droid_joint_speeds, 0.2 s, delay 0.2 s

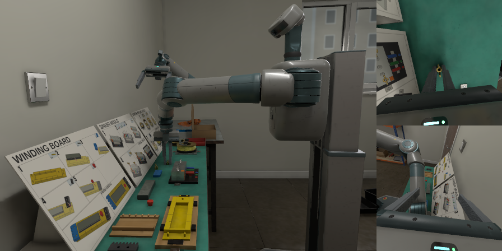R joints 83 33 -46 75 -67 89 -47, 701 -118 1193, 2 82 -57, 100 4 8, 128. L joints 91 -6 -113 67 -80 69 -9, 631 -128 795, 0 0 -100, -98 -17 0, 17. Torso joints 657. Camera 269 1053 1181, 20 -97 -16, -98 -20 -3

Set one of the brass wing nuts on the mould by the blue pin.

[0.00, 0.00, 0.00, 0.00, 0.00, 0.00, 0.00, 0.00, 0.08, 0.04, 0.03, 0.09, 0.03, 0.04, 0.06, 0.93, 0.000]
